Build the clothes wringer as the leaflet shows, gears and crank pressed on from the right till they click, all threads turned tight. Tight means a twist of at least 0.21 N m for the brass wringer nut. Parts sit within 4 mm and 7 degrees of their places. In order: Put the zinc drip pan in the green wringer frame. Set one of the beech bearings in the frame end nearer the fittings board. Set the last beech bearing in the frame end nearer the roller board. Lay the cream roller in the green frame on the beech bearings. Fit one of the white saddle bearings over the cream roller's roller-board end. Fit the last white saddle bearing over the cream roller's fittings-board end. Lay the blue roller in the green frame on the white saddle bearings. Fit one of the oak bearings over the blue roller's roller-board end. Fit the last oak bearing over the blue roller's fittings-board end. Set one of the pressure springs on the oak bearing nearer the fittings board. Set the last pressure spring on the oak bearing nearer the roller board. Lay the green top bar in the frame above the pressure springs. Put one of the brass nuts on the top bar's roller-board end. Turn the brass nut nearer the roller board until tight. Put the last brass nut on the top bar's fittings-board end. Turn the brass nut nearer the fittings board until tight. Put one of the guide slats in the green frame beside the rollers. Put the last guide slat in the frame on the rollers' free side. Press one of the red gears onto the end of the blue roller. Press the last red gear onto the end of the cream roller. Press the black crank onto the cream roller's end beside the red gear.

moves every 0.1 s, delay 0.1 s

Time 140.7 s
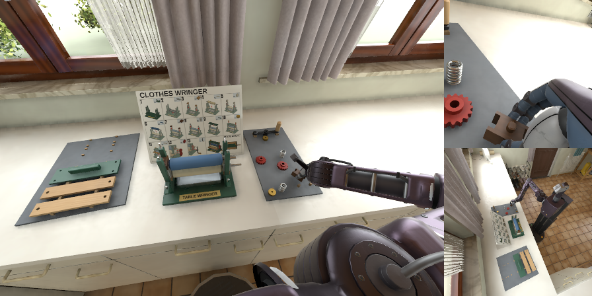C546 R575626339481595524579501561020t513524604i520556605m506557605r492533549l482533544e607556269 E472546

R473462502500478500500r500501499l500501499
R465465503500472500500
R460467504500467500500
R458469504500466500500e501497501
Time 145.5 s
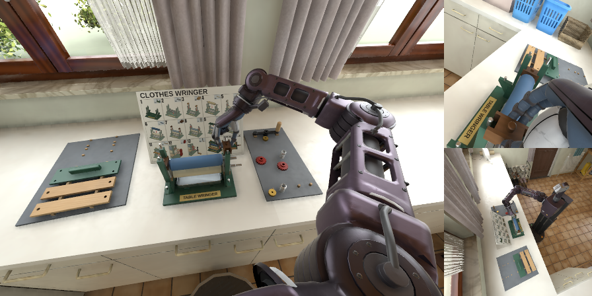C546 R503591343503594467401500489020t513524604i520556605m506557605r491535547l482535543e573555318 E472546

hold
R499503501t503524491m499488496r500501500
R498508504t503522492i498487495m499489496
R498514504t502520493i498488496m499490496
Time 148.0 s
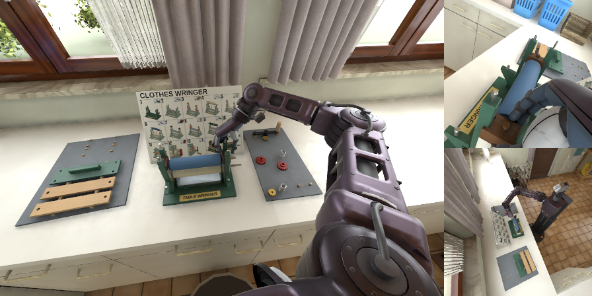C546 R503602344503594467401499489030t515518605i519560605m506561605r491536547l482535542e572559319 E472546

R498484500503500500500i500504501m500503501
R498470501505500500500t500499500m500501501
R499458500507500501500t499499499i500499500r500498502l500499501
R502458497508502501500t498499500m500498500r500498505l500498504
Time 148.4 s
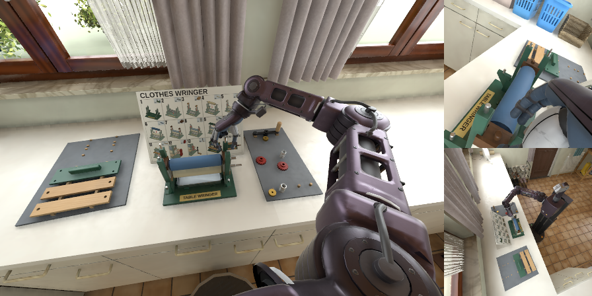C546 R503592345503596472401500489033t515517604i519563605m506563606r491535547l482535543e573556318 E472546

R507466495508505500500i501498500r500499504l500499503
R514478493507510499500l501499505
R522489490505517499500r500500502e531492475
R532500487505524498500l501499503
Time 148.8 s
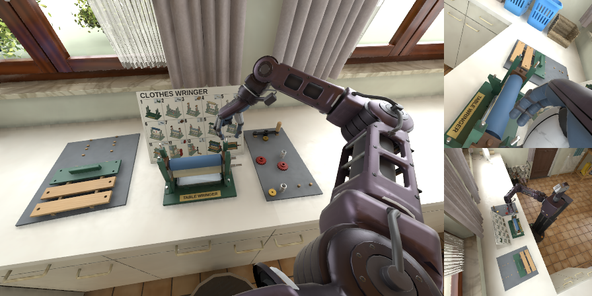C546 R508582343501598482400501502032t513517605i520561605m506561606r491534552l482533548e581552313 E472546

R542512484505528498500r500500502
R548522482506529497500m499500500r500500502l500500501
R549531481505527498500
R548538481505525498500r500500502
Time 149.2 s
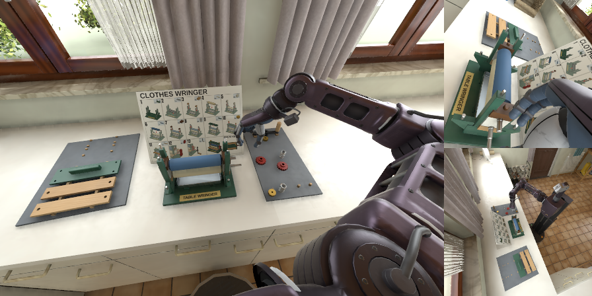C546 R525590337498599489408502538032t513517605i520561605m505561606r492534554l482533550e598553293 E472546

R548541481504524498500r500500501e529502440
R547540482504523497500e522501443
R547540483504523497500
R543538484504521497500
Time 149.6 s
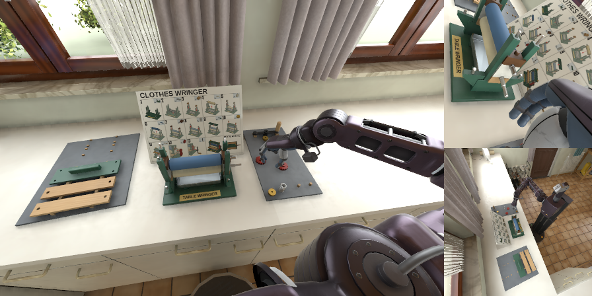C546 R544606331498600496425502566032t513517605i520561605m505561606r492534555l482533550e607553270 E472546

R535533487504518498500
R525529490503513499500
R513526495501507499500
R505523498e501505500
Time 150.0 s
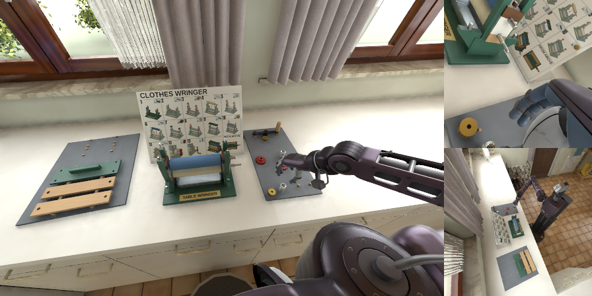C546 R555618327500600500439500579032t513517605i520561605m505561606r492534555l482533550e609551260 E472546

hold
hold
R498500500
hold
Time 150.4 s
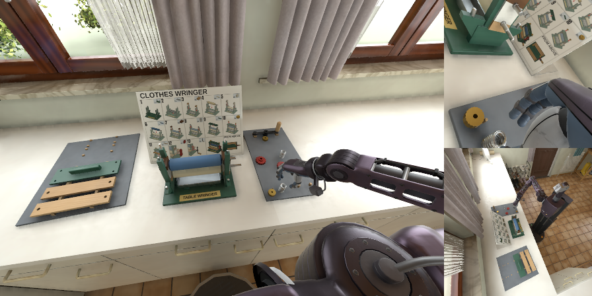C546 R555621326500600499439500579032t513517605i520561605m505561606r492534555l482533550e609553260 E472546

hold
R499500501
hold
R499503501
R499512502
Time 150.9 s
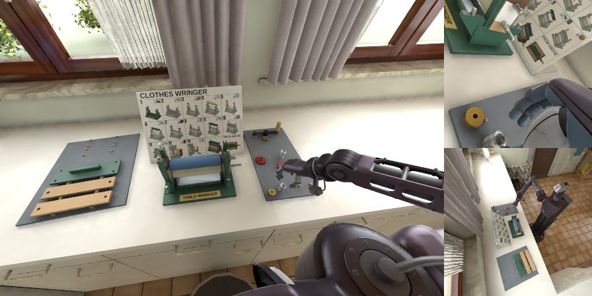C546 R555621327500600499439500579032t513517605i520561605m505561606r492534555l482533550e609553261 E472546

R499519503501500500500
R498521502
R498517501t500505500i500495500m500494500
R498509500
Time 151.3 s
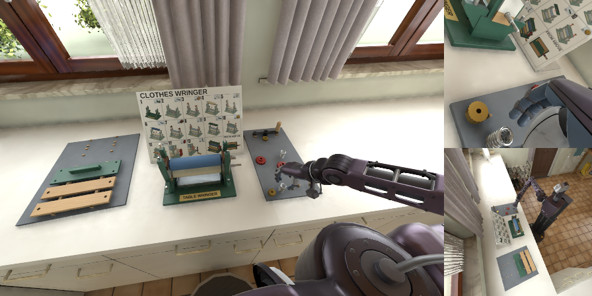C546 R555628327500600500439500579032t513517605i520561605m505561606r492534555l482533550e608555264 E472546

R499503500t500505500i500495500m500494500
Rt500505500i500495500m500495500
Rt500505500i500495500
Rt500505500
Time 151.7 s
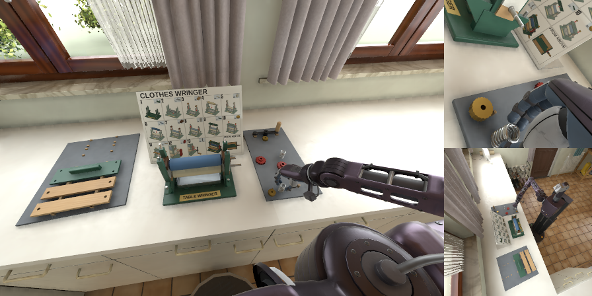C546 R555630328500600500439500579018t513523605i520554605m505553606r492534555l482533550e608555265 E472546

Rt500506498i499497499m500496498
Rt501514495i498493497m500493496r500500498l500500498
Rt502518493i498491497m500491496l501500498
Rt502520492i498490496m500491496r500500497
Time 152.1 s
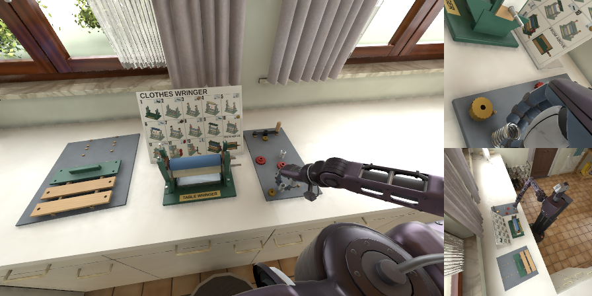C546 R555630328500600500439500579014t513525604i520553605m505552605r492534554l482533549e608555265 E472546

Rt501514495i499492497m500493497l501500498
Rt501512496m500493497r500500498
Ri499493498r500500498l500500498
Rr500500498l500500498
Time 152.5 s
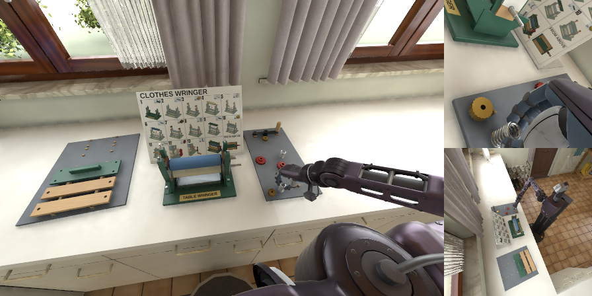C546 R555630328500600500439500579014t513526604i520553605m505552605r492534552l483533547e608555265 E472546

hold
R498500500r500500498l500501498
R498501501
hold
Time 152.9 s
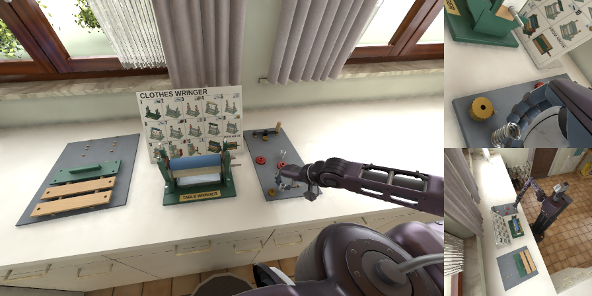C546 R555630328500600500439500579014t513526604i520553605m505552605r492533549l482534544e608555265 E472546

Rr500501499l500501499
hold
hold
R498485500
R496470501r500501499e502495490
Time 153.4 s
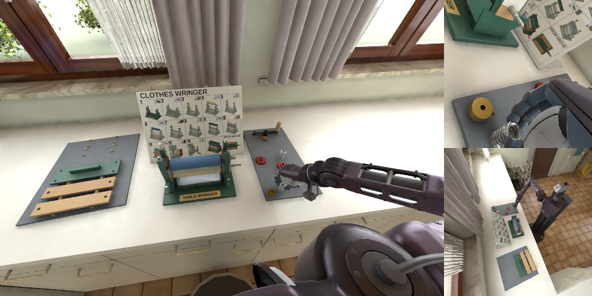C546 R555630328500600500439500579014t513526604i520553605m505552605r492534548l482535543e608554265 E472546

R488458502500497500500
R479455505500493500500t501513496i499492498
R467455508499488499500t501516495i498491497m500492497r499501499
R458454512499485500500t501518494i498490497l500501500
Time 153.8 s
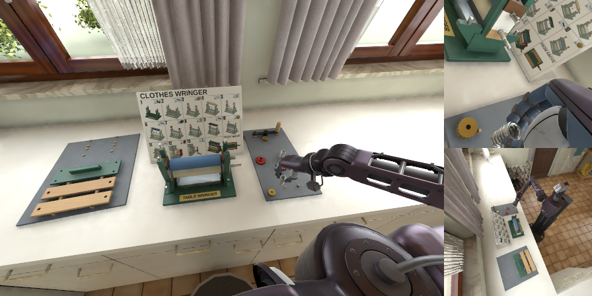C546 R550614329500600500434500575014t513526604i520553605m505552605r492535547l482535543e608552266 E472546

R453454513500483500500t502519493i498490496m500491496e491505539
R453453513500483500500
R453452512500483500500
R452452512500482500500
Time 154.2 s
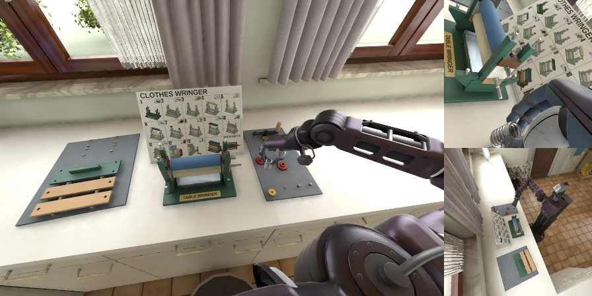C546 R533596334501600500419501559014t513526604i520553605m506552605r491536547l482535543e603553283 E472546

R449455513500480500500
R448461513500477500500
R451473513500474501500
R456487511500473501500
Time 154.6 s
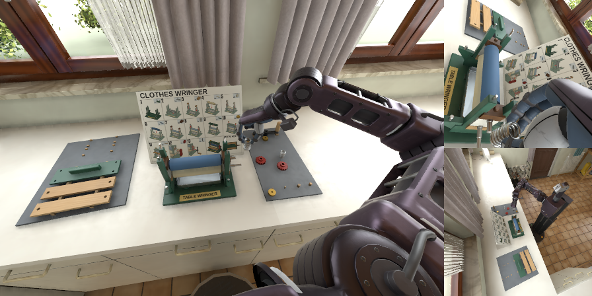C546 R514579339501600500406501534013t513526604i520553605m506552605r491536547l482536543e590551304 E472546

R467498508500478500500
R476506505500484500500
R488517502500491500500
R495528499t502515495i498491497m499492496
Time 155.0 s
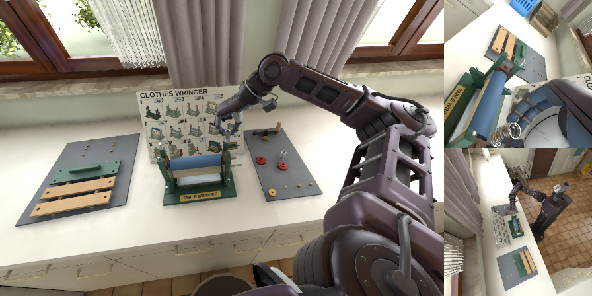C546 R502579342501600499400501506013t513526604i520553605m506552605r491536547l482536543e581551313 E472546

R500531499t502512496i499493498m499493497
R501528498e506504496
R500517498t501512496
hold
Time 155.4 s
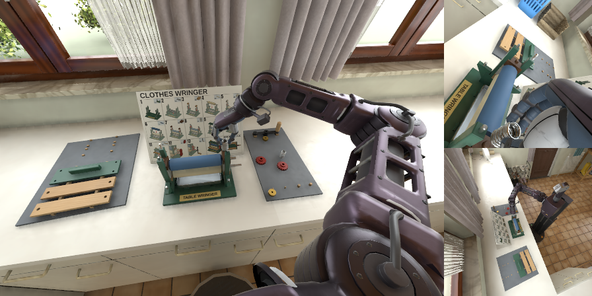C546 R502591342500600499400501505014t514526604i521553605m505551605r491536547l482536543e582554312 E472546

R499501499
hold
hold
R499499499
hold
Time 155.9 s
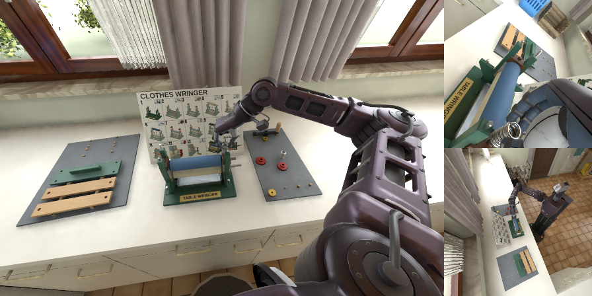C546 R502592342500600499400501505014t514526604i521553605m505551605r491536547l482536543e582554312 E472546

R499498498
hold
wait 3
R501502499
R502503499
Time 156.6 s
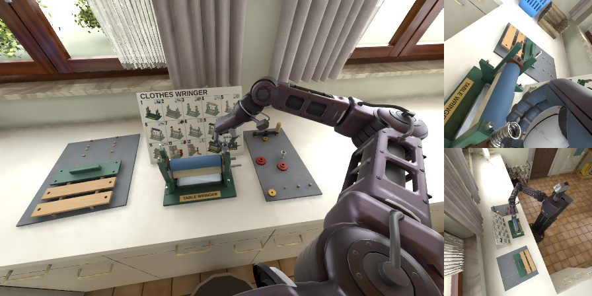C546 R502591342500600499400500505014t514526604i521553605m505551605r491536547l482536543e582554312 E472546

R502503498
hold
R499502499
R499503499
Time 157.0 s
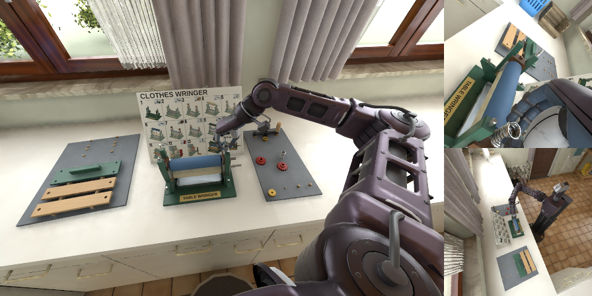C546 R503593342500600499400500505014t514526604i521553605m505551605r491536547l482536543e583554311 E472546

R499504499
R499504499
R499505499
R499505499
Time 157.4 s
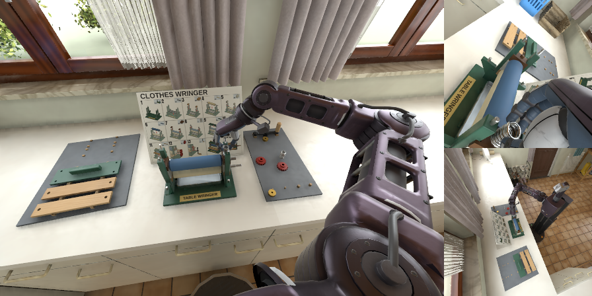C546 R503594342500600499400500505014t514526604i521553605m505551605r491536547l482536543e583555311 E472546

Rt500512497i498492498m500495498
hold
hold
hold
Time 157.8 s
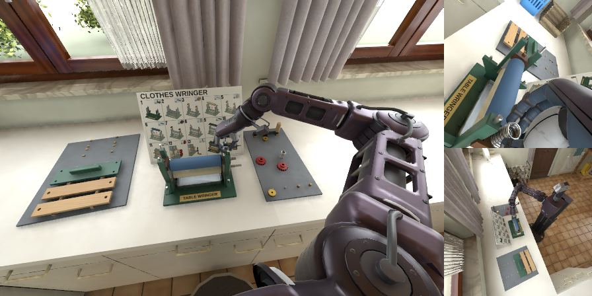C546 R503595342500600499400501505014t513526604i520553605m505551605r491536547l482536543e583555311 E472546

Rt500510497i499494498m500496498
Rt500503499i500498499m500499499
Rt500499500i500501500m500501500
Rt500497500i500503500m500503500
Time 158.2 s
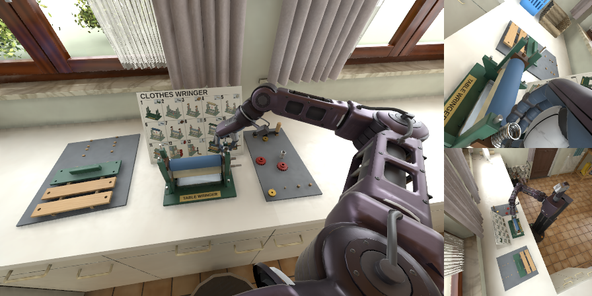C546 R503595342500600499400501505015t512525604i521553605m505552605r491536547l482536543e583555311 E472546

Rt500495500i500505500m500505500
Rt500494500i499507500m500508500r500499504l500498502
Rt500496500i499505500m500506500r500499503l500499502
Rr500498506l500499503
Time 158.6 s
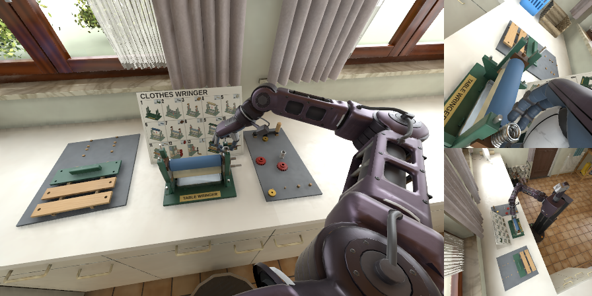C546 R503595342500600499400500505027t512519604i520559605m505559605r491535549l481534544e583555311 E472546

R499498499r500500503
R499488499r500500503l501498503
R500478499t500499500i500501500m501501500l501499503
R501472500500501500500r500500502l501499503
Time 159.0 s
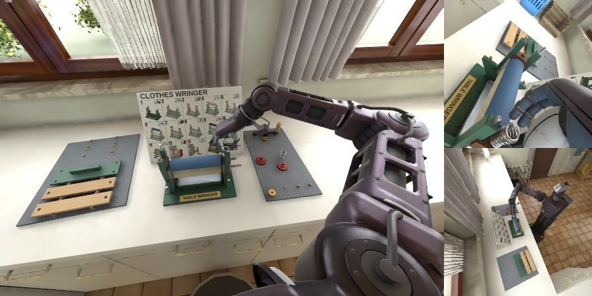C546 R503593342500600499400500505030t512518604i520561605m505560605r491534553l482533547e583554311 E472546

R504473501500503500500
R513482505500508500500
R524493509500513500500r500499501
R539502515500520500500
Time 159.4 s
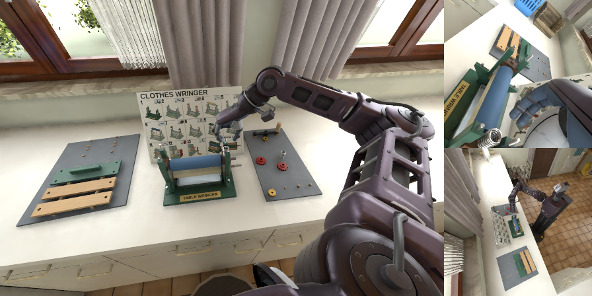C546 R506584344500600499401500512031t512518604i520562605m506561605r491534555l482532550e586552309 E472546

R550508520500524500500
R555517522501525500500
R554526521501521499500
R552533521500519499500
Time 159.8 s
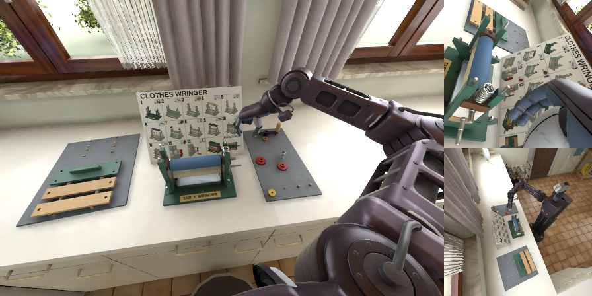C546 R525589351500600499409500541031t512518604i520562605m506561605r491534556l482532550e595553297 E472546

R552536522500518499500e514503479
R551535522501518500500e510504483
R551535522501518500500e507503487
R550534521501517499500e504501493
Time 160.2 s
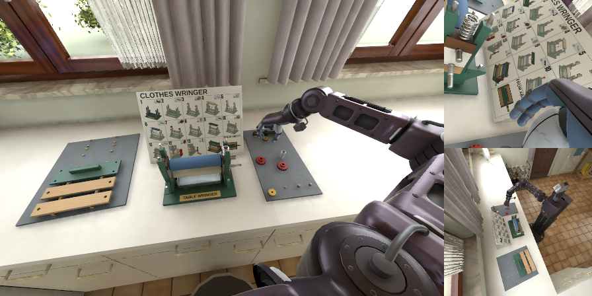C546 R546601360500600500422500562031t512518604i520562605m506561605r491534556l482532550e600553290 E472546

R548533520500516499500e502501498
R540529516500514499500e500502501
R531525513501511500500e499503503
R517524507501507500500e497503504
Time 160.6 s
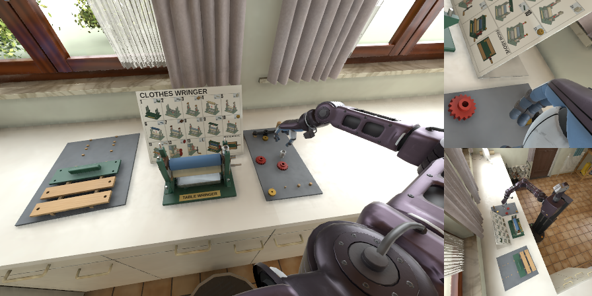C546 R563614367500600499436501577031t512518604i520562605m506561605r491534556l482532550e600554290 E472546

R507522503e496503505
R500515500500501499500e497502504
R499506500e498502502
hold
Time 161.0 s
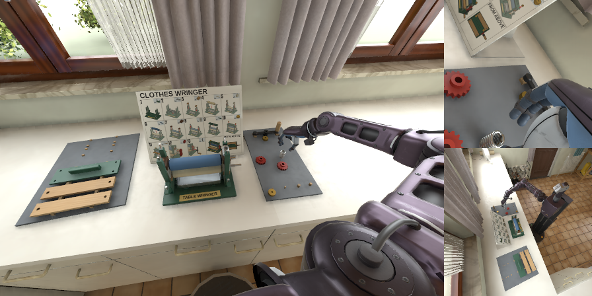C546 R567622369500600500439500580031t512518604i520562605m506561605r491534556l482532550e599555291 E472546

hold
hold
R498508500
R497517500
R497521500
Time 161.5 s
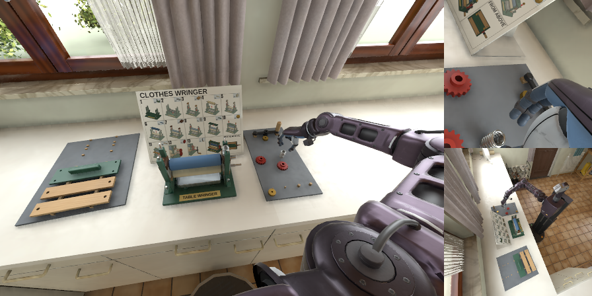C546 R567623369500600500439500579031t512518604i520562605m506561605r491534556l482532550e598555292 E472546

R498518500t501504500i500495500m500495500
R499511499i500490500m500490500
Rt500504500i500495500m500496500
Rt500504500i500495500m500495500
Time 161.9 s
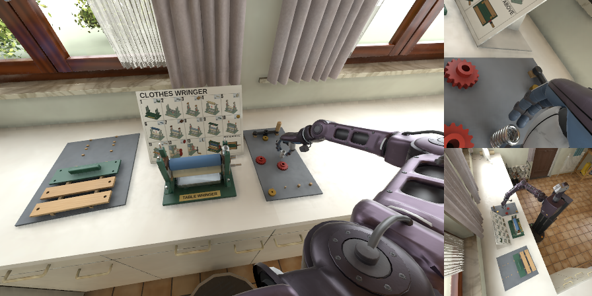C546 R567629369500600500439500579024t513520604i520557605m506557605r491534556l482532550e597556294 E472546

Ri500497500
Rt500503500
Rt500503499
Rt501512497i499495498m499495498r500501498l500501499
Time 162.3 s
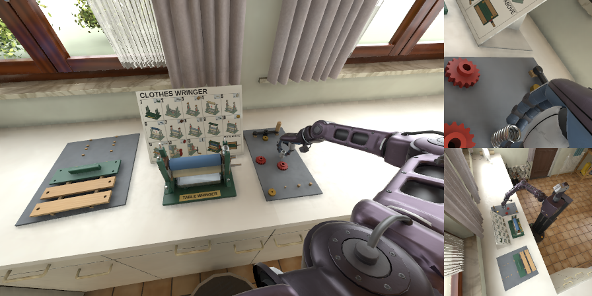C546 R567629369500600500439500579017t513523604i520552606m506553605r491534556l482532550e597556294 E472546

Rt502520493i499491497m499491496r500500497l500500498
Rt502520492i498490496m499490495l501500498
Rt502520493i498489496m500489495r500500498l501500498
Rr500500498l501501498
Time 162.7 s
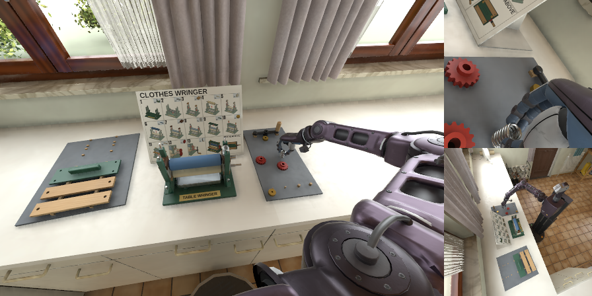C546 R567629369500600500439500579013t513526603i520552605m505552605r491534553l482533548e597556294 E472546

Rr500500498l500500498
Rm499490496r500500498l500500498
hold
Rt501520493r500500498l500501498
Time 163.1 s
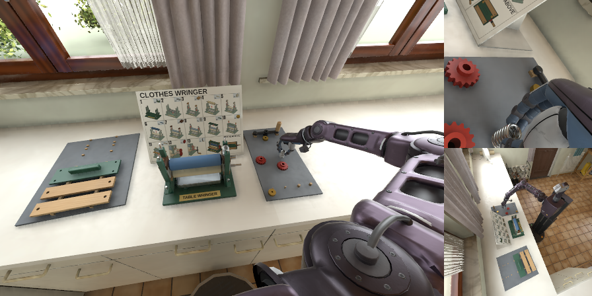C546 R567629369500600500439500579013t513526604i520551605m505552605r492534551l482533545e597556294 E472546

R499491499500499500500
R498477499
R492464497500499500500r500501498l500501499
R482460494500497500500
